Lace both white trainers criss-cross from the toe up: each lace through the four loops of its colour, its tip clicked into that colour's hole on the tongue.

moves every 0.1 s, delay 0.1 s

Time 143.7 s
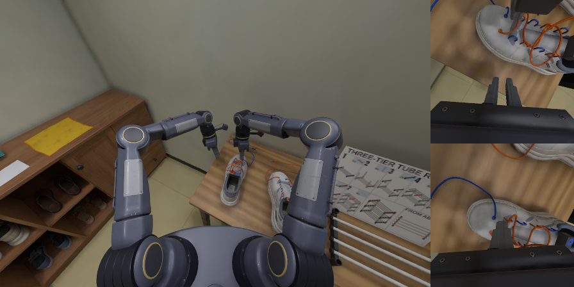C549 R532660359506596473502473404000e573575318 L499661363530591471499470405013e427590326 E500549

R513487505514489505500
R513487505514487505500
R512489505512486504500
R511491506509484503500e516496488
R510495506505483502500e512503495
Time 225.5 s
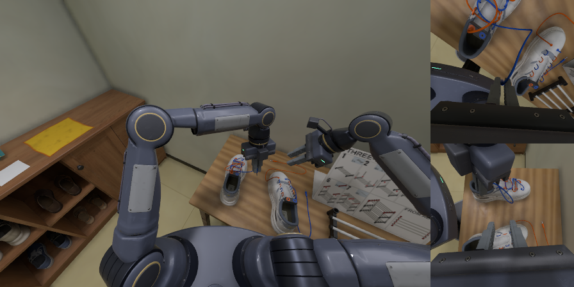C549 R565611324456588517534498594028e625587250 L536626320510596474598496521007e458556308 E500549

R500499501 L489509505515513500500
L489509505515513501500
L488509506515513502500
L488510506515514502500
L488510505514513502500e495495495
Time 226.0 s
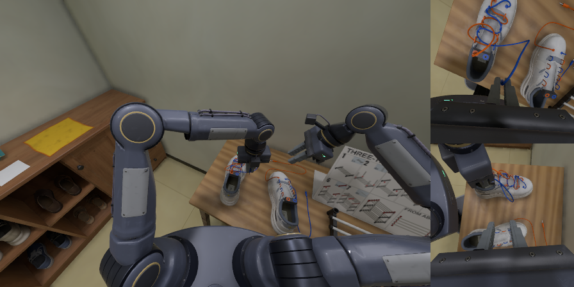C549 R565610325458590513529500596028e624585253 L531631324505600499600495496007e455551303 E500549

L488511506513513501500
L487512508512512500500
L486513509511512498500
L486514509510511497500
L488512507508510498500
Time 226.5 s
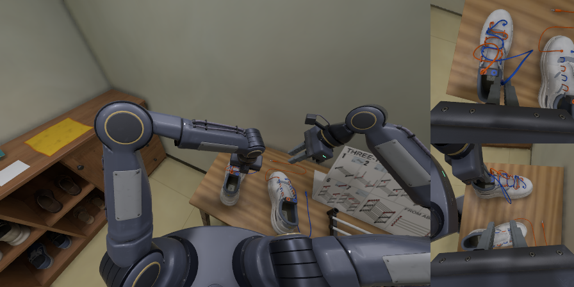C549 R565610325458590513530500596028e624585253 L525638328507598520596499472007e450549300 E500549

R499499499 L492508504506507499500
L495504501503504499500
L497501500
hold
hold
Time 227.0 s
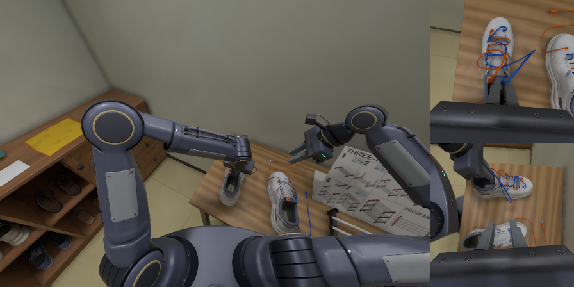C549 R565610325458590513530500596028e625585253 L521642330512595528592500461007e447548299 E500549

hold
hold
L499503498501500500500
L499506498
L499506498501499500500
L499504499
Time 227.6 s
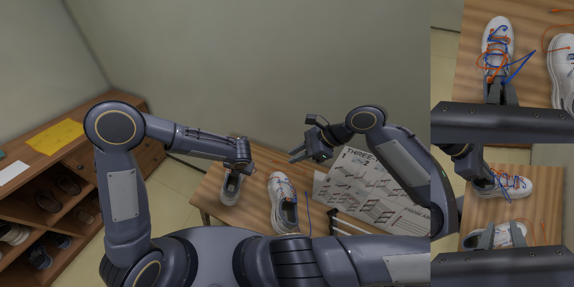C549 R565610325458590513530500596028e625585253 L521644330512595528592500462007e448548300 E500549

L499503499
L499503500
L500501501
L500500501
L500500502
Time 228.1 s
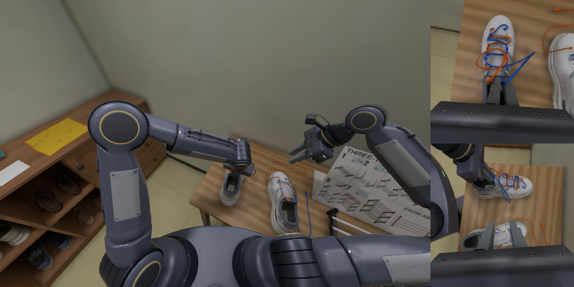C549 R565610325458590513530500596028e625585253 L521645330511595529593501462007e449548300 E500549

L500500502
L500501502
L500503501
L499505500
L499506500
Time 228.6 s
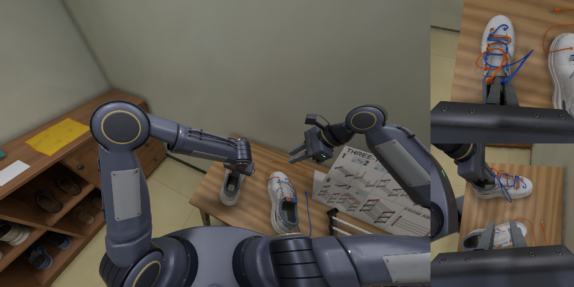C549 R566610325458590513530500596028e625585253 L521645331511595528593501462007e449549301 E500549

hold
hold
hold
hold
L500506501
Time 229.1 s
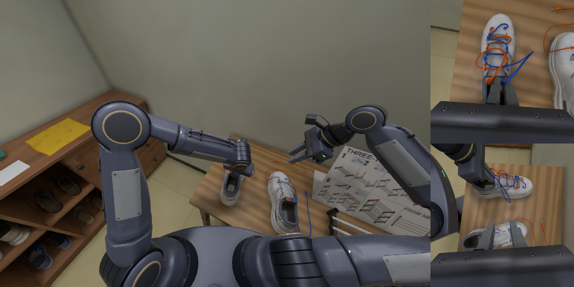C549 R566610325458590513530500596028e625585253 L521646330511595528593500462007e450549301 E500549

L500510501
L500512501
L500514501
L499513501
L499512501
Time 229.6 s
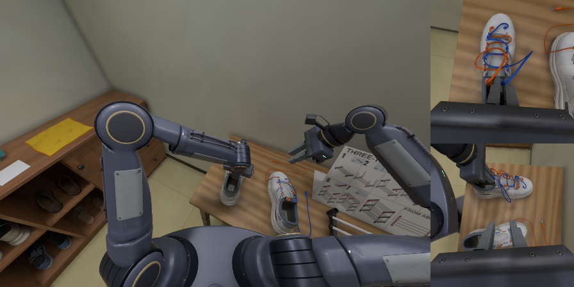C549 R566610325458590513530500596028e625585254 L522648331511595530593501462007e451549302 E500549

L499513501
hold
hold
hold
hold
hold
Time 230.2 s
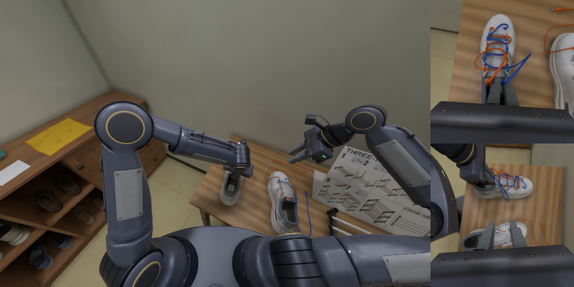C549 R566610325458590513530500596028e625585254 L522648331512595530593500462007e451549301 E500549

hold
L499507500
L499503500
L499500500
L499499500
hold
L499501500500500500511
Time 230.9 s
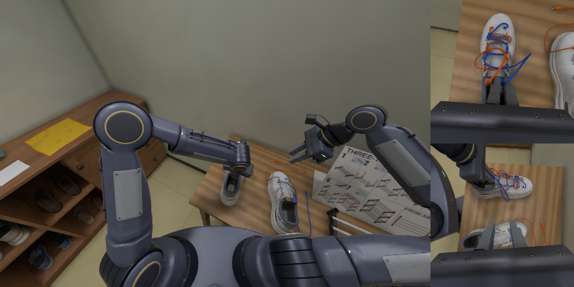C549 R565610325458590513530500596028e625585253 L521648330511595529593500462007e450549301 E500549

hold
hold
hold
L499499498
L499494497
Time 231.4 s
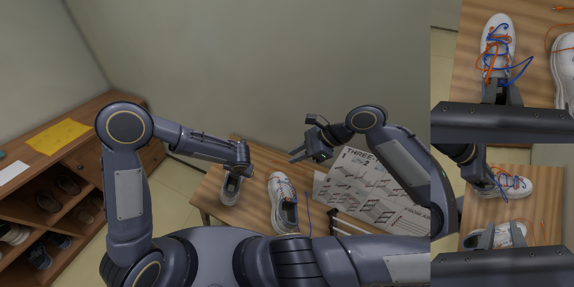C549 R565610325458590513530500596028e625585253 L521648331511595529593500462018e450549301 E500549

L498488495
L495480493
L492472490
L485467491499501500500e476490485
L479467494498502501500e471492486
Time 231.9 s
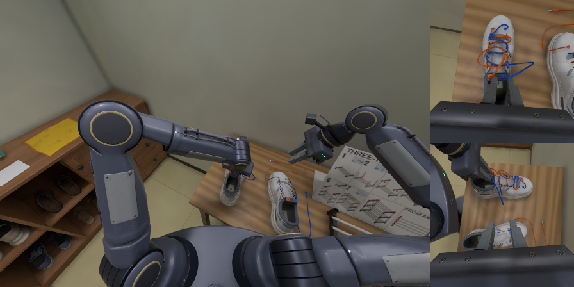C549 R565610325458590513530500596028e624585253 L520641328511595529593500462018e446546297 E500549

L468471504495503503500
L460476512492505505540
L454479517490506506540
L453480519489506506540
L454480519489506505540
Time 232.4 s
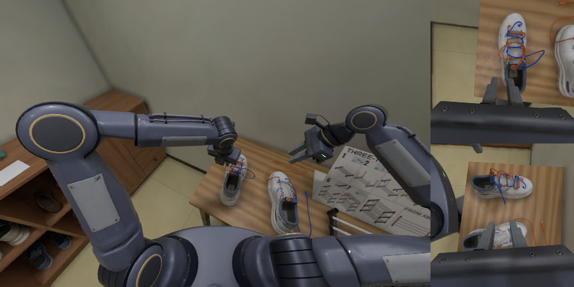C549 R565610325458590513530500596028e625585253 L503627331507598518590501456018e431544291 E500549

L455480518490507505540
L463484514492506504500
L473488510494504503500
L485494505496502502500
L494498501
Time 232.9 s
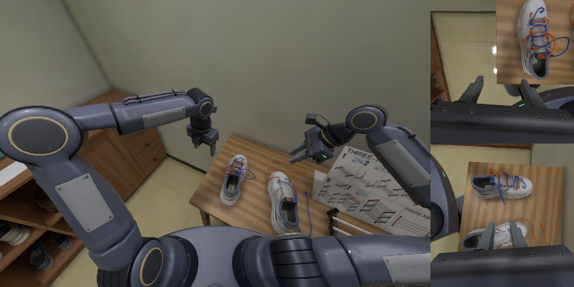C549 R566610325458590513530500596028e625585253 L484618340501600502585500447070e423545290 E500549

hold
hold
hold
hold
B497497498
B490490492
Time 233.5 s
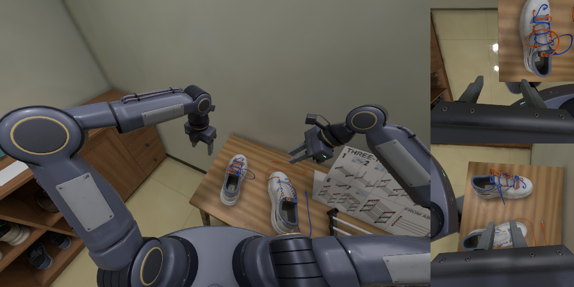C549 R566610325458590513530500596028e625585253 L482617340500600500585500447070e422546291 E500549

B479479483
B468469475
B460462469
B456459466
B458460467
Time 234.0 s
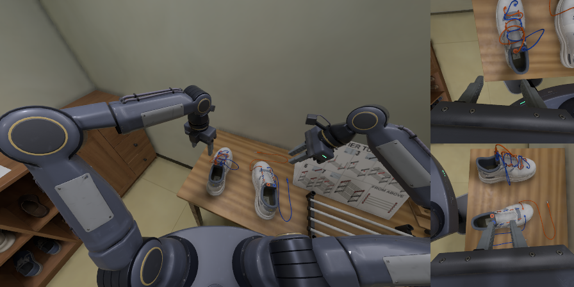C549 R565610324458590513530500596028e622585256 L482617340500600500585500447070e419545292 E500549

B462463470
B471471477
B481482485
B493492492
B503490492
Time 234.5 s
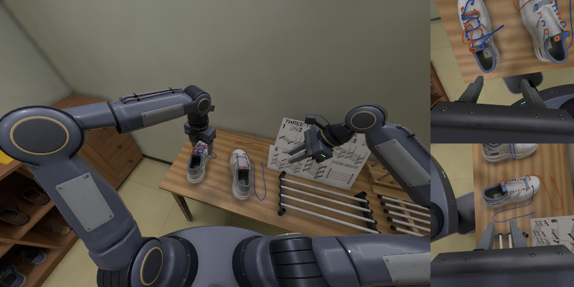C549 R565610325458590513530500596028e623585255 L481617341500600500585500447070e421546292 E500549

B512479484
B519463473
B523454466
B524450463
B523453465
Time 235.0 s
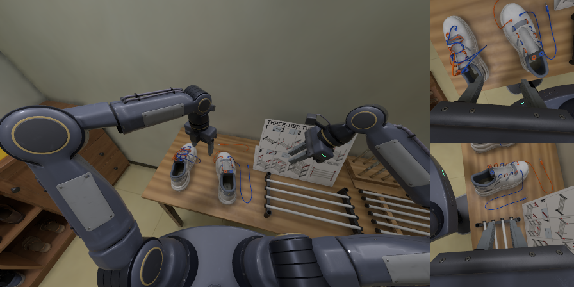C549 R566610325458590513530500595028e622585253 L482617340500600500584500446070e419546288 E500549

B519461471
B513474480
B506487490
hold
hold
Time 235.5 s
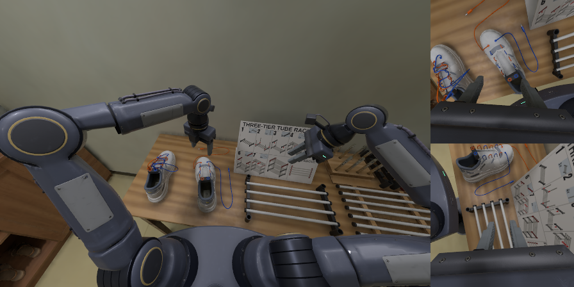C549 R565610325458590513530500596028e624585252 L481617340500600500585500447070e421545290 E500549

hold
hold
hold
hold
hold
